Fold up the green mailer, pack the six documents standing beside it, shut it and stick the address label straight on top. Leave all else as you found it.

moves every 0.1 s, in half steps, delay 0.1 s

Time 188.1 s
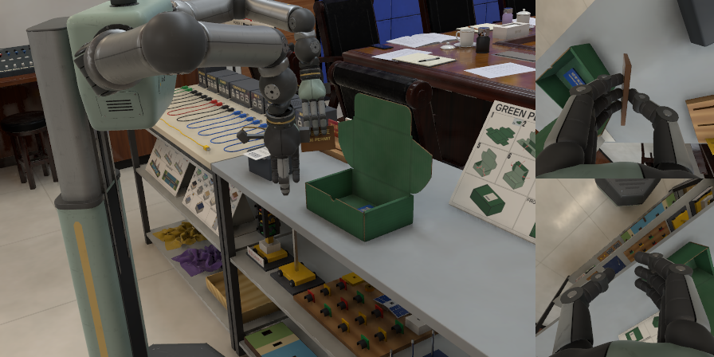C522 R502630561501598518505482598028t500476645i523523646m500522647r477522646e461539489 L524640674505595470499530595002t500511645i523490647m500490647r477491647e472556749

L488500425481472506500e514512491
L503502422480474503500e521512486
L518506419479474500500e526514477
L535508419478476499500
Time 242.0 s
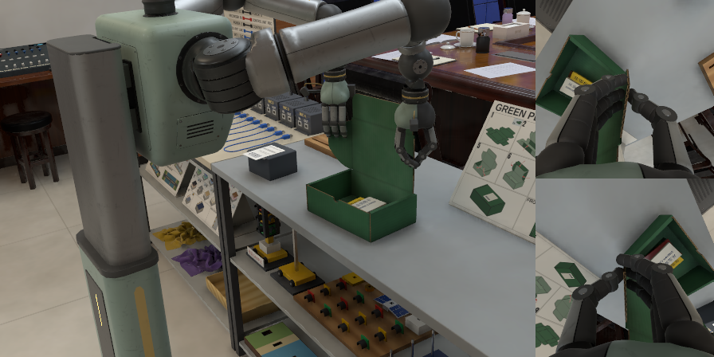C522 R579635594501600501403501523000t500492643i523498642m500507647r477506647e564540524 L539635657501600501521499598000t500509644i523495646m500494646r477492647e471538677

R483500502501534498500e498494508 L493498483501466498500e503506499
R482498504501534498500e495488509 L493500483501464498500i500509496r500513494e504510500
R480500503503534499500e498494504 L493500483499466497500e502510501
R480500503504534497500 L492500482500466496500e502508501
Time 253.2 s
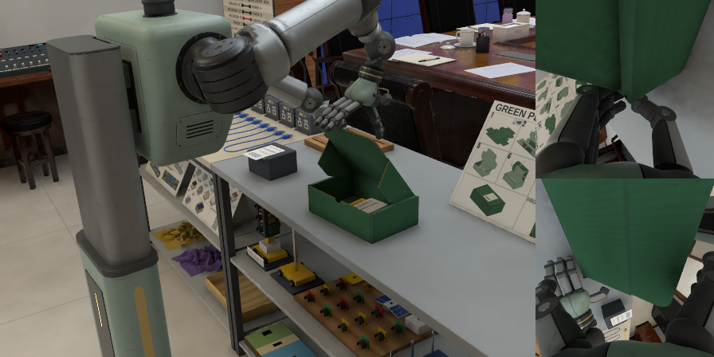C522 R546629627465592484424462447126t500398625i523601629m500602629r477601629e542536569 L563672651550564441470576557000t500508645i523498646m500494647r477496646e461583683

R499520497501500498500 L490496493
R489514492
R486512488502500496500 L497498496
R485512485
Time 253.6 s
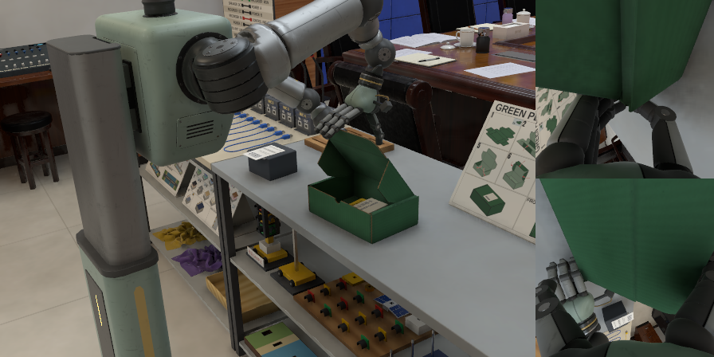C522 R545633626466593484424463447126t500398625i523601629m500602629r477601629e544538568 L562672651550564441470576557000t500508645i523498646m500494647r477496646e461581683

R485512485505500496500
R486512488506500492500 Lm500503499
R488512489507500490500i500502499
R490512490507500490500
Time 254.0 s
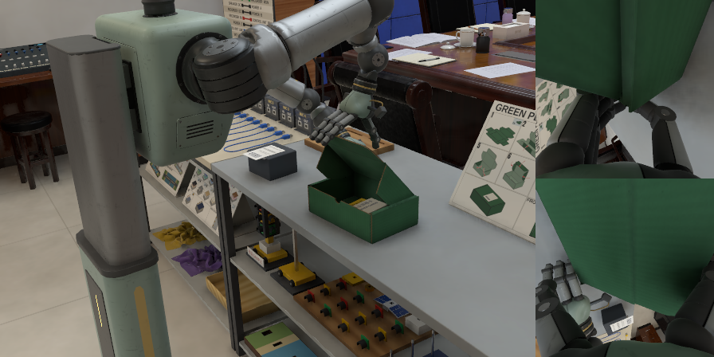C522 R542636624472595488422470445126t500398625i523604627m500602629r477601629e548538563 L562672651550564441470576557000t500508645i523498646m500494647r477496646e461581683

R490512490508500489500 Lt500498499
R492510494510500485500e520512475
R496508495513500484500i500497503
R496510495513500484500i500496503r500501499
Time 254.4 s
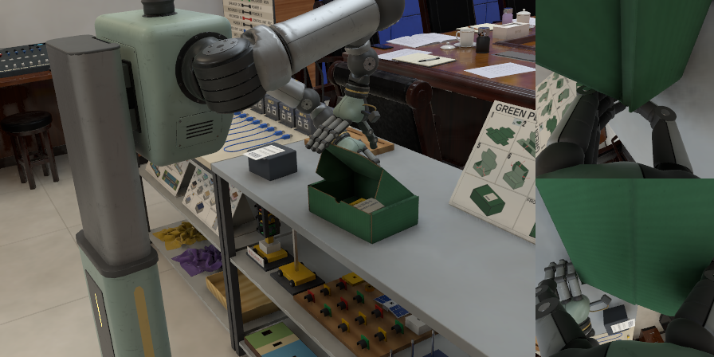C522 R541638623480598494420480444126t500398625i523606626m500602628r477602629e553539557 L562672651550564441470576557000t500508645i523498646m500494647r477496646e461581683

R497512496510500485500i500495504
R501514498510500485500i500494504
R503516499513500484500i500496503
R504518502514500483500i500497502r500502499
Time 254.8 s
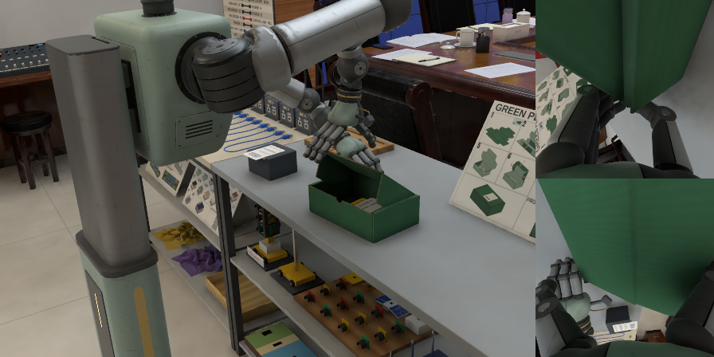C522 R540640622491600502418493443126t500398625i523601629m500603628r477602629e555539552 L562672652550564441470576557000t500508645i523499645m500494647r477496646e461581683

R507520504511500483500
R510524507511502483500
R513526509513502484500r500498501
R515526510512502486500r500497502
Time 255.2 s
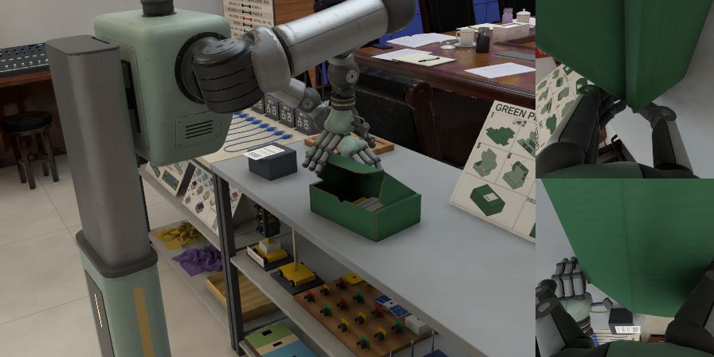C522 R541644623502600509418507443126t500398625i523601629m500603628r477604627e556540551 L563672652550564441470576557000t500508645i523501645m500494647r477496646e462581683

R511522508509500487500i500499500
R511518508509500487500i500501500
R511518508508500489500
R511518508507500490500i500501499
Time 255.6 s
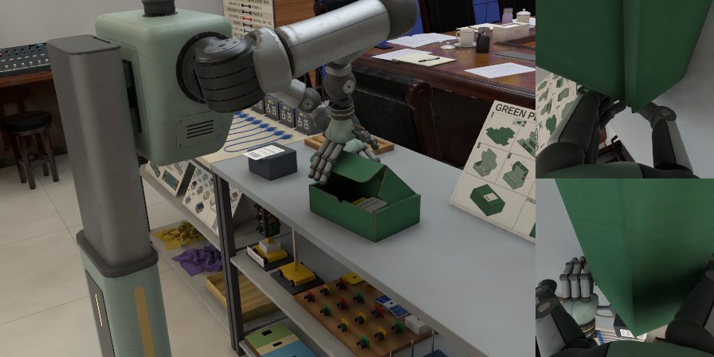C522 R544649625510598515419517443126t500398625i523603628m500602629r477602629e556543552 L562672651549564441470576557000t500508645i523500645m500494647r477496646e461581683

R514514508507502490500
R514510508508502489500
R512506507508500489500
R512506507507500490500
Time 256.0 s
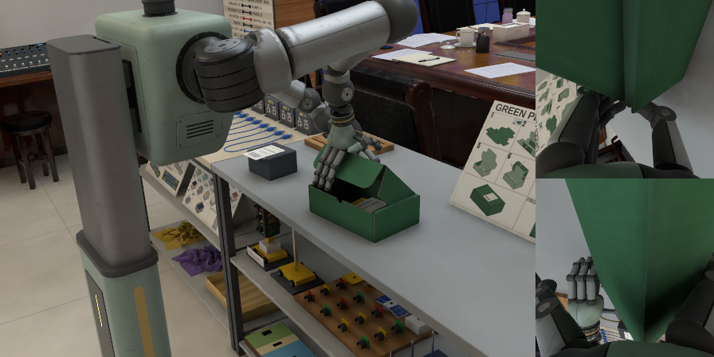C522 R547651627517596520421526444126t500398625i523601630m500602629r477602629e557544552 L562672651549564441470576557000t500508645i523499645m500494647r477496646e461581683

R509504505506500494500i500501499 Lt500497499m500504499
Ri500502499
R501500498501500498500
Ri500501499
L497498496m500503498
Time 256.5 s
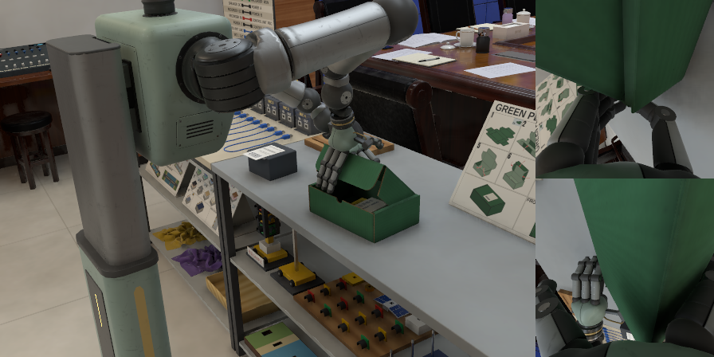C522 R548652628519596522422529445126t500398625i523603628m500602629r477602629e557545552 L562672651549564441470576557000t500508645i523499645m500494648r477496646e461581683

L494476520
L490448549500496500500
L486432556500494504500t500498499
L478432541497498510500
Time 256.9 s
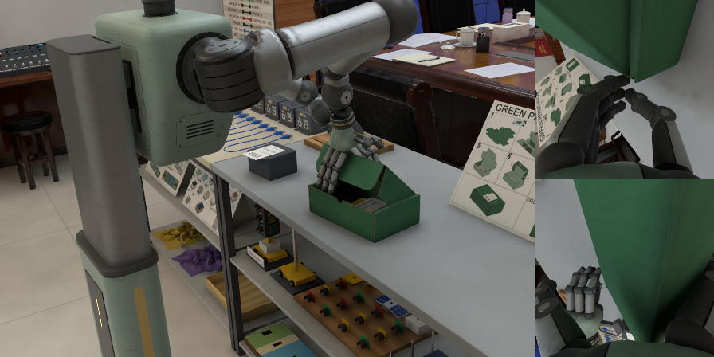C522 R548652628520595522422529445126t500398625i523602629m500602629r477602629e556545552 L560663659550564442467576556000t500508645i523498646m500494647r477496646e457576687

L473438508492500519500
Rm500501500 L468440483490500527500
Rm500501499 L465442463489502533500
L463444460488502535500
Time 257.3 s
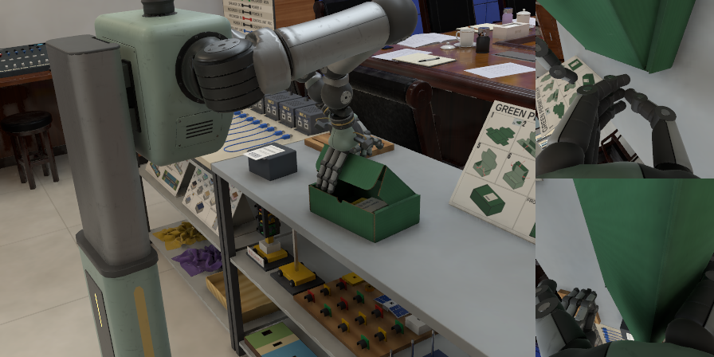C522 R548652628519596522422529445126t500398625i523602629m500604628r477602629e557545552 L553650658538568437454573551000t500508645i523498646m500494647r477496646e455566690

L462444457488502535500
Rm500499500 L462444457488502535500
L466460457489502528500
Rm500501499 L473480458493502521500
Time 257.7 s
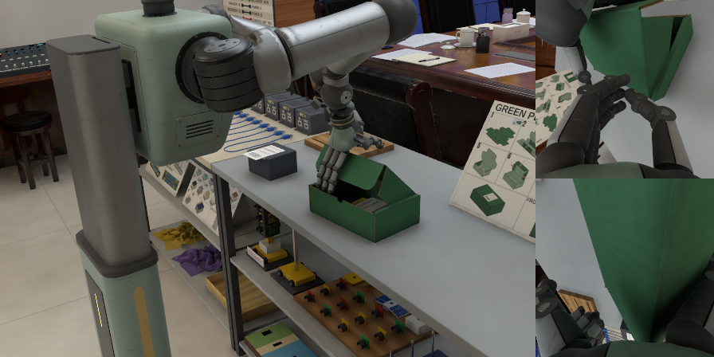C522 R548652628520596522422529445126t500398625i523602629m500600630r477602629e557545552 L545640649522569431438565545000t500508645i523498646m500494647r477496646e456559689

Rm500503498 L480502457e507500495
L485518456499502502500e504510500
R502494501506500492500i500502499m500502498 L486522467501502498500e500512500
R504486505512498482500m500501500 L489514483503500495500
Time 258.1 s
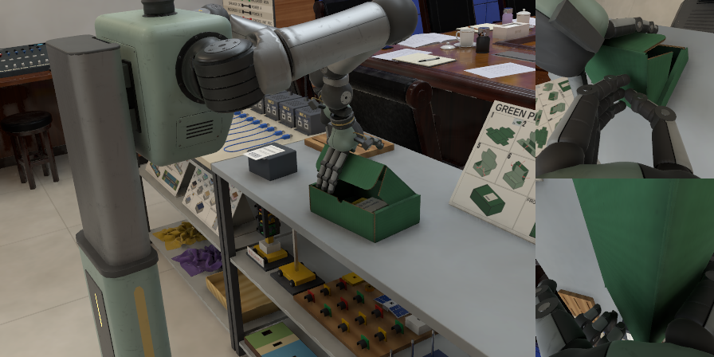C522 R548652628521595524422531445126t500398625i523603628m500603628r477602629e556545552 L542642641518569430436563545000t500508645i523498646m500494647r477496646e456560690

R508482506517496477500m500499500e496486503 L488510489504500493500i500502500m500504499
R510480507517496477500i500498502m500499501 L486512488505500496500i500502500
R507480504516498479500i500497502m500497502r500501499 L488510489505500496500
R502482501516498479500i500496503r500501499 L490510490506500494500
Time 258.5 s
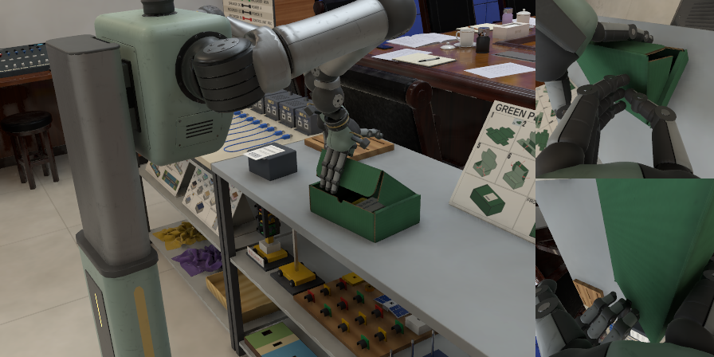C522 R550648629535587535430549448126t500398625i523605627m500603628r477602629e556542552 L540644640521570432439564547000t500508645i523498646m500494647r477496646e453560691

R498480499516500479500i500496502 L490512490506500494500
R499478497515500481500i500497502 L490512490503500495500
R497482496511500483500 L490512493503500495500t500496498m500505498
R496486495510500485500 L490514493506500494500t500495498i500503499m500506498r500501500
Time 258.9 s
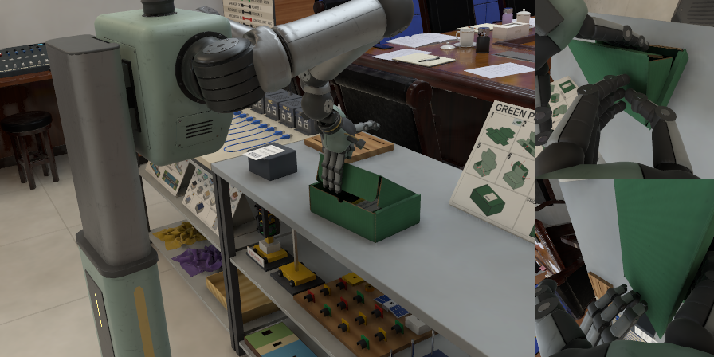C522 R550645629546577543438563454126t500398625i523601629m500602629r477602629e555541554 L539646638525571434441565548000t500508644i523498646m500494647r477496646e450562692

R494488494509500487500m500501500 L490512493506500494500
R492488494508500489500 L491512491506502494500
R492490494507500490500i500500499 L491512491506502494500
R492492494506500492500m500499500 L492512494505500496500
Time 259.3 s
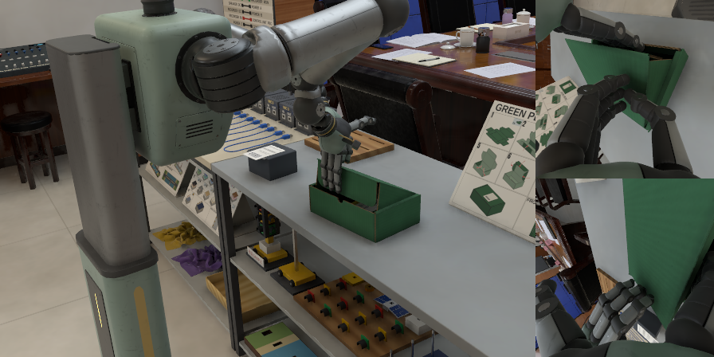C522 R548642628552571548443571458126t500398625i523601629m500603629r477602629e553542557 L538648637528572437445566551000t500507644i523498646m500494648r477497646e448562693

R492492494504498493500 L492514494505500496500
R492492494504498493500 L490514493506500494500
Ri500502498m500501499 L492512494
Ri500503498
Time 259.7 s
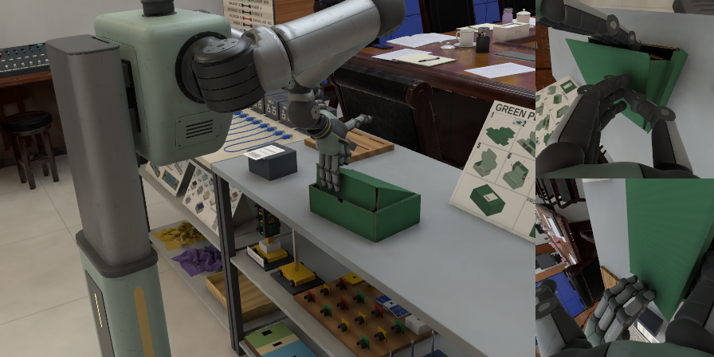C522 R547642627555567550446574460126t500398625i523601629m500602629r477602629e552542559 L537650637531573439447566553000t500506644i523498647m500493648r477497646e446563694

hold
Ri500501499
hold
hold
R497498496i500499501 L494506490506500501500
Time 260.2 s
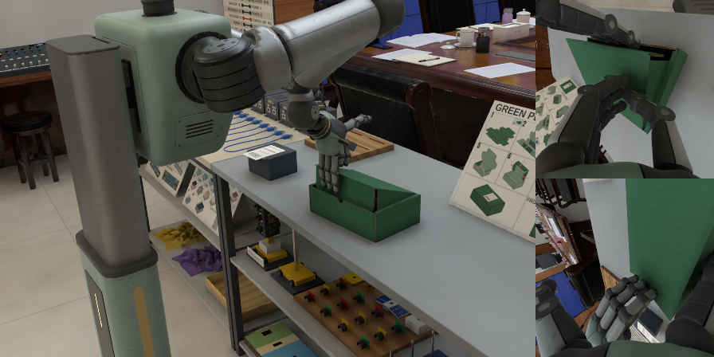C522 R547642627555567550446574460126t500398625i523604627m500603628r477602629e552542559 L537650637530573439447566553000t500506644i523498646m500493648r477497646e446563694

R495498493500500500500 L492510485511500501500
R493498492i500498501 L490512481512502499500
R493498492499500502500m500499501 L490514481512502499500
R484496487494498506500e500488496 L491516479513500498500
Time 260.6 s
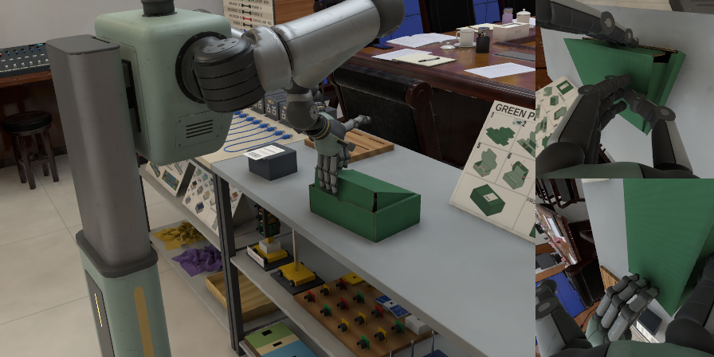C522 R546642626554568550446573459126t500398625i523603628m500603628r477602629e552542559 L536652635530577444447563557000t500506644i523500646m500493648r477497646e447562693

R476492481493498510500 L493518478513500498500
R469490477491500513500 L494518481513500498500t500496498i500499499r500501499
R472492471490502515500 L494518481511502497500t500495498
R488490455491508520500i500503498 L497514485509500496500t500494498i500499500m500507497r500502500
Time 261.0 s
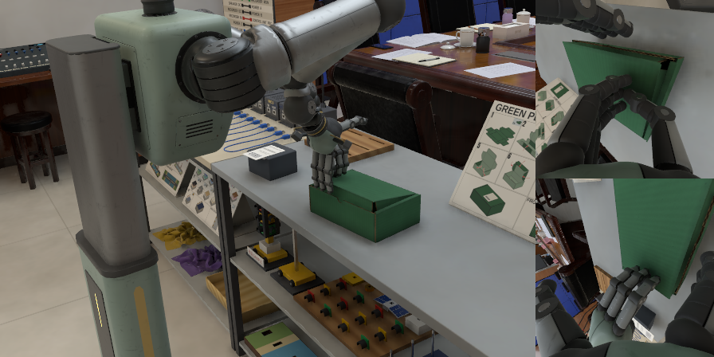C522 R540641622548575545440566455126t500398625i523600630m500602629r477602629e552538557 L534655632532581451448558563000t500506644i523500645m500493648r477498645e449563692

R503486440495514527500 L498510487505500498500t500494497i500501500r500501500
R510486430496518529500 L498508487504500500500i500501500
R512486427495518531500 L498508490504500500500t500497498i500499500m500507497r500499500
R511486429493518530500m500500499r500501499 L498508492505500498500t500501500i500497501m500505498r500498501
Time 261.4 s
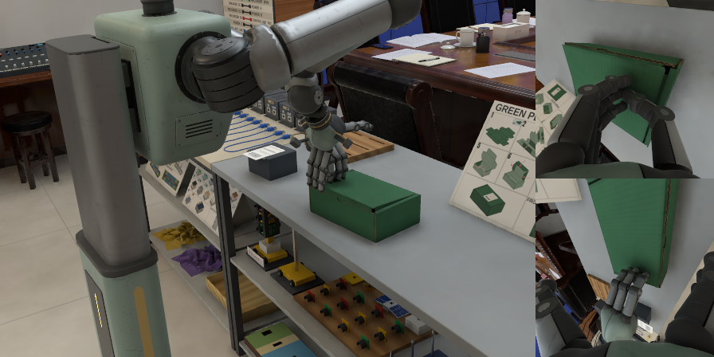C522 R541638609537585537424551460126t500398625i523603628m500602629r477602629e560535538 L534658629533583454449556565000t500505643i523500645m500492648r477499645e450564692

R513486434493516530500e520492399 L498508492505500498500
R536486449489506526500e513494405 L497508494m500504498
R566488465483494518500e507496420 L496508498t500499499i500500501m500505498
R579488472482490517500 L498508499t500500499m500504498e509498496
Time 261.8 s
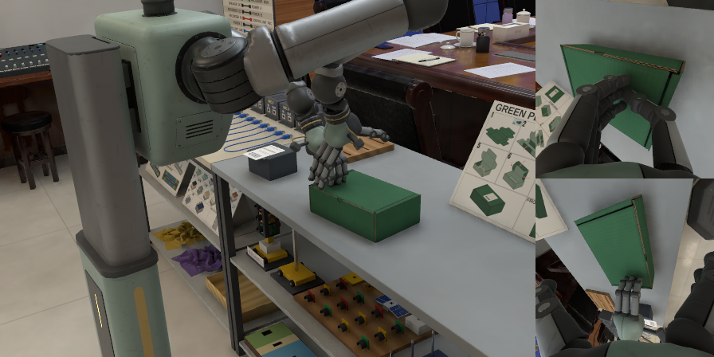C522 R547636597522594528413531463126t500398625i523603628m500599631r477601629e563534518 L534659628533584456450555567000t500506643i523498646m500493648r477497646e451564692

R574488476483492516500 L500508500t500501500e509500496
R547490484488494509500 Lt500499500i500501499
Lt500496499i500502499m500506498r500502499
R500498500 Lt500496499i500502499
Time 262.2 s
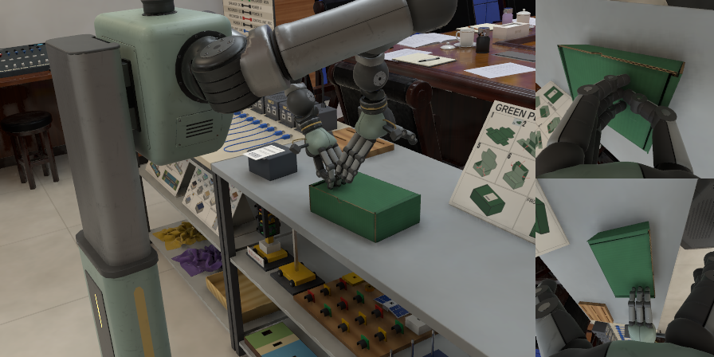C522 R560634592511598519413519455126t500398625i523603628m500599631r477601629e563533513 L534660628533584456450555567000t500505642i523499646m500492647r477497646e452564691

hold
Li500501499
hold
Lt500498498
R500500500
hold
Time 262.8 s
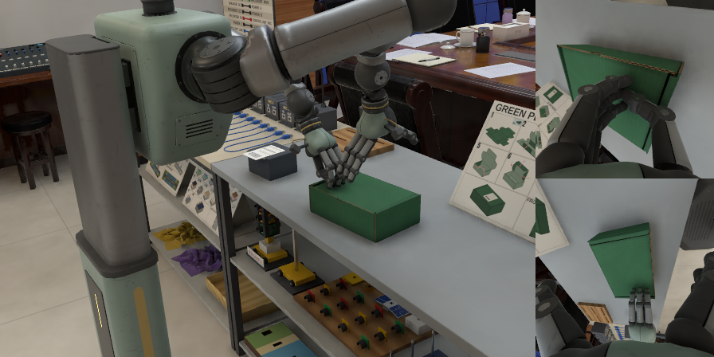C522 R560634593512598519413519455126t500398625i523603628m500599631r477601629e563533513 L534660628533584456450555567000t500504642i523501644m500492648r477499645e452564691

Lt500500499i500499501m500505498r500499500
Lt500498499i500500501m500506497r500500499
Li500501500
Rt500503503i500496503m500496502r500496503 L494478506t500501500i500499500m500503498r500499500
Rt500505505i500494504m500494503r500494504 L485442519t500509502i500490501m500495500r500490502
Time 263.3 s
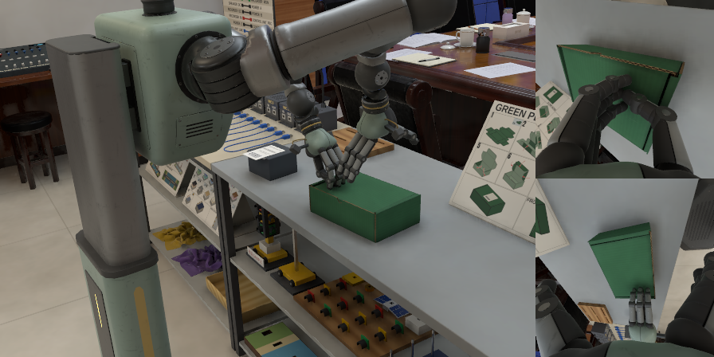C522 R560634593511598519413519455126t500398625i523602629m500598632r477601630e564533513 L533659629533584456450555567000t500506642i523500645m500492647r477499644e451563692

R504500497498500499500m500494503 L473422533499496497500t500518502i500482501m500486500r500482502
R514502499498498499500t500505505i500495503m500495504r500495503 L459432542497486496500t500519502i500480501m500483500r500481501
R527506501496494500500t500505504i500495502m500494504r500495502e502504501 L447452553495474493500m500488501r500487501e399484527
R540510501493492501500t500506505i500495503m500495504r500495503e500508516 L437470562492462489500t500507501m500494500e373500525
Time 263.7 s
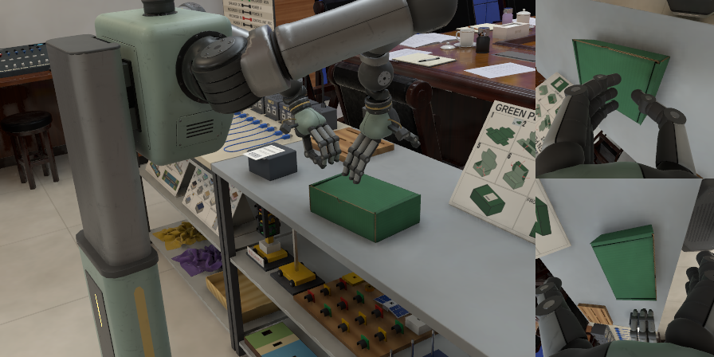C522 R564635593511598517414518453126t500404631i523594633m500590636r477593634e564533514 L525645638541582459445558560027t500523644i523481646m500478647r477480646e433557697

R546512502490492502500t500506505i500495503m500494504r500495503 L431484565491456488500m500499500e360514516
R550514500490492502500t500505504i500495504m500495504r500495504 L427488568491454488500r500499500e351516502
R548514499491490500500t500506504i500495504m500495504r500495504 L427488568491454488500t500499500
R548512499493490501500t500506504i500495504m500495503r500495503 L427488565491454486500t500499500
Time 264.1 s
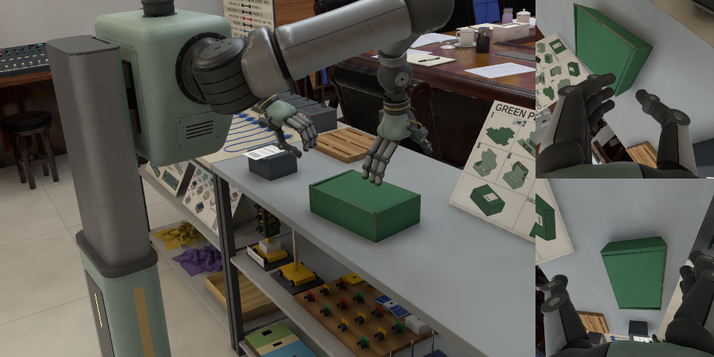C522 R576639593509599510418513445126t500411636i523588638m500583641r477587639e564535518 L508642655562574473433568531031t500525645i523478646m500476647r477478647e401560698

R542510498493492501500i500494504m500493504r500494504 L427490561491456486500
R538508498494494499500t500504503i500494504m500493504 L425496560491456486500m500501499
R528506499496496500500t500504503i500494504r500496503 L421502558491458486500
R514504499498498499500t500504503i500494504m500495503r500495503 L422508553493460487500m500501500
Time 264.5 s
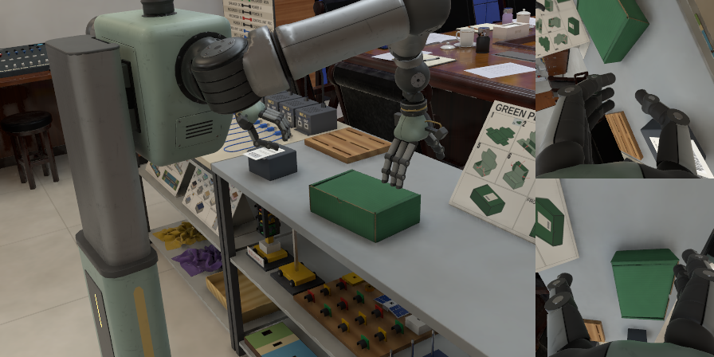C522 R582640593508599507420510441126t500415639i523582642m500577645r477582642e564536523 L494641666574566489434575508029t500525645i523478646m500477646r477478647e373562687

R508502498t500505503i500494503m500494501r500495503 L418512551493460487500e408498435
Rt500505503i500493503m500494501r500495503 L419516545493464487500e420498437
R500498496500500500500t500505503i500494502m500495500r500495503 L419516545493464487500e436486445
Rt500505503m500495500r500495502 L416520546493462487500e455474458
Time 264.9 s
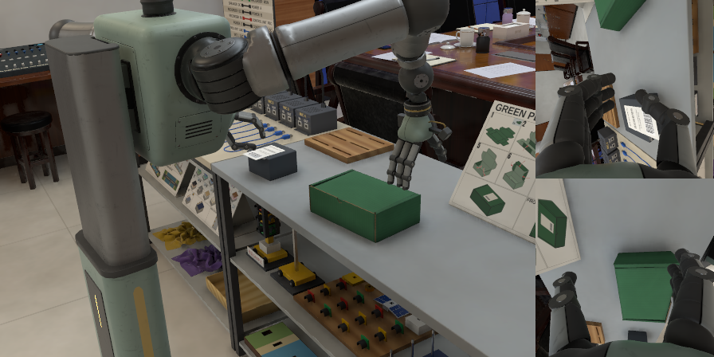C522 R583641593508599506420511441126t500419642i523575646m500570647r477576645e564536523 L476644678580559508442580486029t500525645i523478646m500477647r477478647e354560673

Rt500505503i500496501m500496500r500495501 L416518546493462487500e473470470
Rt500506502i500494501m500496500r500495501 L416518546493464487500e492464489
Rt500506501i500494500m500496499r500495500 L435514536496472491500e500472500
Ri500495500m500496500r500495500 L469506515498486495500e504490505
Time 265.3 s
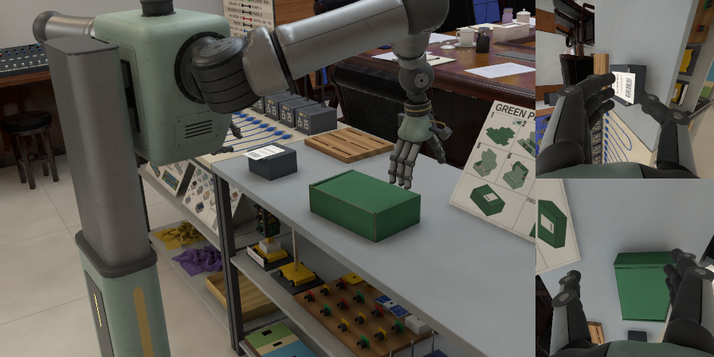C522 R584641593508599506420510441118t500427645i523567647m500563647r477569647e564536523 L459648688581553526456584468029t500525645i523478646m500478647r477478647e351553669

Rt500505500i500496500m500496500r500496500
Rt500505500i500495500m500495500r500496500
Rt500505500i500495500m500495500r500496500
Rt500504500i500496500m500495500r500496500
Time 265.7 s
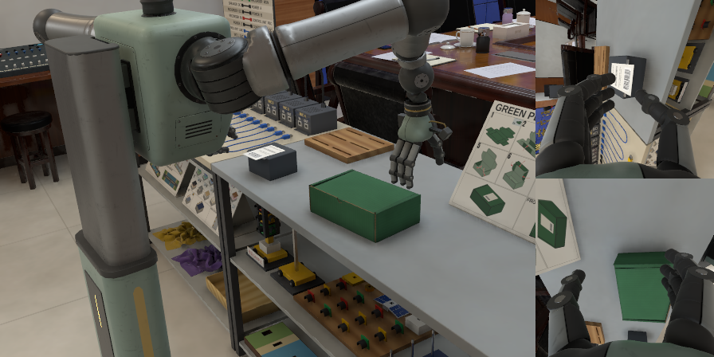C522 R584641593508599506420510441109t500432645i523562647m500558647r477564647e564536523 L459648688581552527456584468029t500525645i523478646m500478647r477478647e351553669

Rt500504500i500496500m500495500r500496500
Rt500504500i500495500m500495500r500496500 L502500496
Rt500504500m500495500r500496500
Rt500505500i500495500m500495500r500496500 L502498496
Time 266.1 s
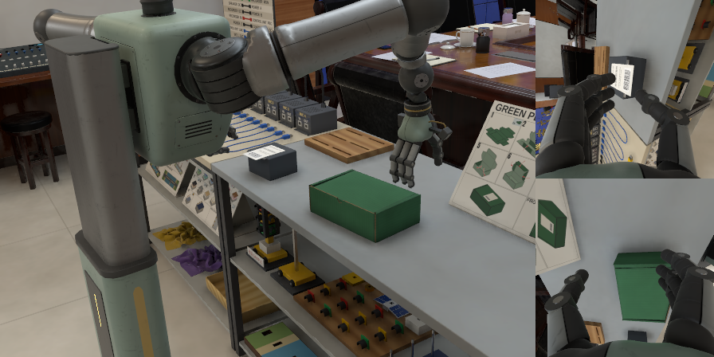C522 R584641593508599506420511441098t500437645i523557647m500552647r477559647e564536523 L459648688581552527456584468029t500525645i523478646m500478647r477478647e351553669

Rt500505500i500495500m500495500r500496500
R497498496t500505500i500495500m500495500r500496500
Rt500504500i500495500m500495500r500496500
R499498497t500504499i500495500m500495500r500496500
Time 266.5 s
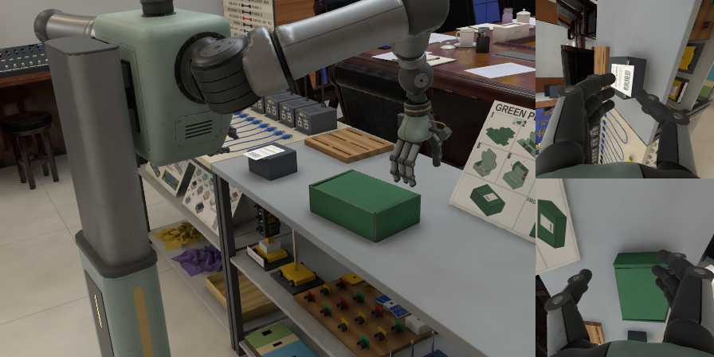C522 R583640593508599506420511441087t500442645i523551647m500547647r477554647e564536523 L459648688581552527456584468029t500525645i523478646m500478647r477478647e351553669

Rt500505500i500495500m500495500r500496500
Rt500505500i500495500m500495500r500495500
Rt500505500i500495500m500495500r500495500
Rt500505500i500495500m500495500r500495500
